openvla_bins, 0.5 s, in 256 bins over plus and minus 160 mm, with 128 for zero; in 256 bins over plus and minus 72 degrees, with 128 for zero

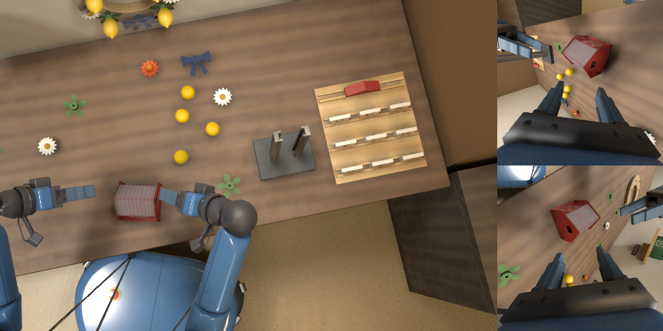R -170 72 1248, -67 -16 72, -71 -13 -69, 60. L -391 63 1246, 70 -11 71, -70 9 71, 60. Base. Camera 1410, -1 -15 -99

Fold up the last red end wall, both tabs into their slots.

128 128 128 128 128 128 163 128 129 127 128 128 128 162 128 128 128
